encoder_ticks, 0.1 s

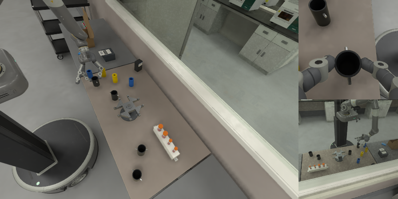R joints -30 55 -10 107 -48 59 -130, 478 8 97, -16 -65 -75, -97 25 -1, 39, tips 0 -33 176, 30 110 169, 0 30 178, -30 110 169. Torso joints 766. Camera 226 -703 788, 48 38 -79, 72 -69 11
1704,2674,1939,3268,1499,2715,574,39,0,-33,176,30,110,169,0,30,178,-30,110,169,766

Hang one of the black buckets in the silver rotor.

1711,2619,1909,3335,1480,2680,603,25,0,-20,172,30,103,172,0,10,171,-30,103,172,766
